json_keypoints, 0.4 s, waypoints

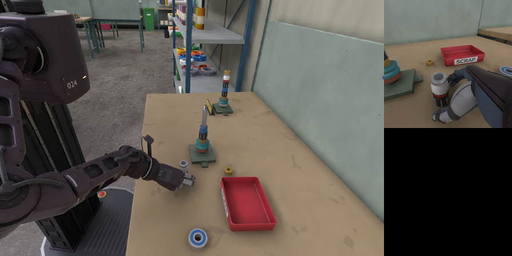R 456 -88 21, 25 62 -74, 93 -38 0, 62, tips 13 3 105, 20 77 106, 5 77 105, -8 34 55, -18 32 50. Camera 521 -537 506, -7 83 -55, 99 11 3
{"arm": {"points": [425.1, -162.8, 110.5, 417.7, -72.9, 21.3, 493.6, -104.0, 21.4], "thumb": [12.6, 2.6, 104.6], "index": [19.9, 77.3, 105.7], "middle": [5.1, 77.1, 105.4], "ring": [-8.0, 34.0, 55.4], "little": [-17.6, 32.3, 49.6]}}

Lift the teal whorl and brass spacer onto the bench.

{"arm": {"points": [412.5, -197.1, 142.9, 401.8, -106.1, 53.9, 483.2, -138.7, 53.9], "thumb": [12.7, -0.9, 104.4], "index": [19.8, 80.1, 105.4], "middle": [5.0, 80.1, 105.1], "ring": [-8.1, 34.2, 54.6], "little": [-17.3, 32.3, 49.7]}}
